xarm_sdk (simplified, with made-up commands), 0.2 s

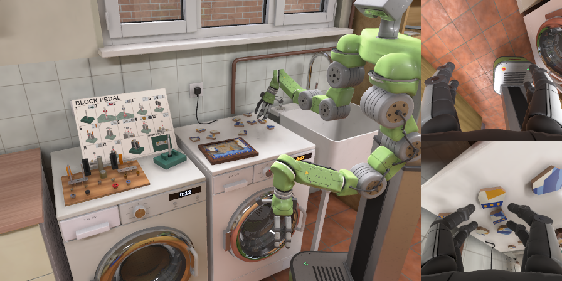R 379 -653 896, 39 4 -92, -10 100 1, 57, tips 19 -37 147, 18 37 147, -18 37 146, -18 -36 147. L 380 257 811, 0 0 -100, 0 -100 0, 126, tips 18 74 147, 18 -74 147, -18 -74 147, -18 74 147. Base. Camera 567 1179 1603, 5 -90 -43, -100 -5 -1
right.set_servo_cartesian([379.4, -652.8, 895.9, 179.6, 22.9, -174.6])
right.set_gripper_position(385)
right.move_thumb(18.5, -36.6, 146.8)
right.move_index(18.4, 36.5, 146.7)
right.move_middle(-18.4, 36.6, 146.5)
right.move_ring(-18.4, -36.3, 146.7)
left.set_servo_cartesian([380.3, 257.0, 810.8, -179.9, 0.1, 0.0])
left.set_gripper_position(850)
left.move_thumb(18.4, 74.0, 146.6)
left.move_index(18.4, -74.1, 146.5)
left.move_middle(-18.4, -74.1, 146.5)
left.move_ring(-18.4, 74.1, 146.5)
base.move(0.0, 0.0, 0.0)

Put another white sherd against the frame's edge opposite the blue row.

right.set_servo_cartesian([380.1, -653.3, 895.2, 179.7, 22.8, -174.8])
right.set_gripper_position(388)
right.move_thumb(18.5, -36.8, 146.8)
right.move_index(18.4, 36.9, 146.7)
right.move_middle(-18.4, 36.9, 146.5)
right.move_ring(-18.4, -36.6, 146.7)
left.set_servo_cartesian([380.3, 256.6, 811.0, -179.9, 0.1, 0.0])
